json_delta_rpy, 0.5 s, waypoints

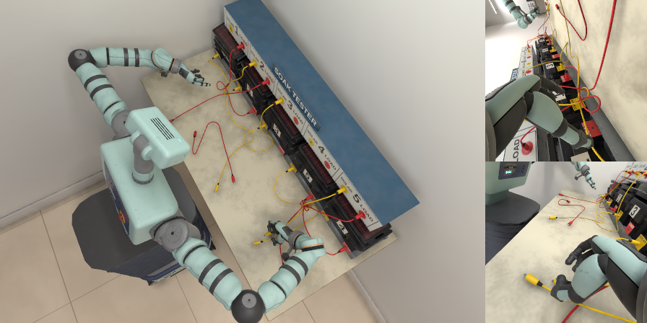R 412 -351 70, -47 10 -88, 20 98 0, 12, tips 14 22 90, 14 57 92, 5 37 62. L 500 380 106, 82 1 -57, -7 99 -8, 56, tips 14 7 104, 13 -88 104, 5 -36 62. Base. Camera 207 -456 1265, 20 32 -93, 87 -49 2

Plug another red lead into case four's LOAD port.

{"right": {"position": {"x": 0.1, "y": -0.3, "z": 0.3}, "thumb": {"thumb_x": 0.1, "thumb_y": -0.1, "thumb_z": 0.0}, "index": {"index_x": 0.0, "index_y": -0.1, "index_z": 0.0}, "middle": {"middle_x": 0.0, "middle_y": -0.3, "middle_z": -0.4}}, "left": {"position": {"x": 14.9, "y": -0.3, "z": 2.4}, "grip": 0.64, "thumb": {"thumb_x": -1.1, "thumb_y": -5.2, "thumb_z": 0.5}, "index": {"index_x": 0.2, "index_y": 6.6, "index_z": 0.8}, "middle": {"middle_x": 0.0, "middle_y": 0.0, "middle_z": 0.1}}}
